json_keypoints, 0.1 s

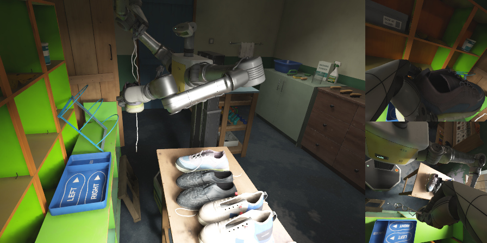R 404 51 787, 48 -7 -87, -66 63 -41, 0, tips 18 47 134, 18 57 136, 7 49 68, -11 47 60. L 495 357 555, -12 -80 -59, -99 16 -2, 66, tips 11 -5 134, 27 -87 136, 8 -88 135, -11 -91 131. Base. Camera 674 1238 869, -40 -81 -43, -91 42 5
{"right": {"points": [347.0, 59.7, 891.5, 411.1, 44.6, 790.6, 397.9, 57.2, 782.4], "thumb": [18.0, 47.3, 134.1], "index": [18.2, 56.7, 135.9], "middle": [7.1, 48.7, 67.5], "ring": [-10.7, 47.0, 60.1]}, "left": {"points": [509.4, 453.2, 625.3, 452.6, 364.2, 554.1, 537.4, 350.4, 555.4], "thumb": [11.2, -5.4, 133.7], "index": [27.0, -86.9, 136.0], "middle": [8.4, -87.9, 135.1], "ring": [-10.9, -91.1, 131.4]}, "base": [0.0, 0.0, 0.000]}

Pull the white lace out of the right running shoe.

{"right": {"points": [346.6, 59.4, 891.6, 410.7, 44.2, 790.8, 397.6, 56.8, 782.5], "thumb": [23.4, 87.8, 109.5], "index": [27.4, 12.5, 107.4], "middle": [7.1, 48.3, 67.8], "ring": [-10.7, 46.4, 60.4]}, "left": {"points": [509.0, 453.5, 625.7, 459.6, 362.8, 555.1, 529.8, 351.5, 556.2], "thumb": [9.2, -57.4, 120.7], "index": [22.9, -57.0, 129.0], "middle": [7.4, -70.0, 131.2], "ring": [-11.0, -84.5, 131.1]}, "base": [12.9, 10.9, -0.089]}
